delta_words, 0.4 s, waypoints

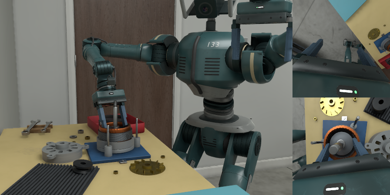R -110 281 1094, 24 90 -37, -84 0 -54, 69. L 266 25 749, 0 100 0, -78 0 62, 110. Base. Camera 381, 0 17 99, 100 -1 0

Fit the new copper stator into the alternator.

R left 2 down 5 away 1 tipleft 1 open 12 L right 0 B500500500
